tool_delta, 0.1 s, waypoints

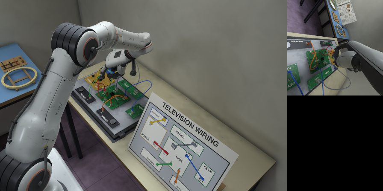R -116 791 1018, 10 93 35, -97 1 25, 0, tips 47 111 134, 41 156 172, 8 57 91, -14 53 84, -31 53 77. Base. Camera 967, 0 67 74, 100 0 0

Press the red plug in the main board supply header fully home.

R486492517500500500500t500500500m500499500r500500500l501500500 B500500500
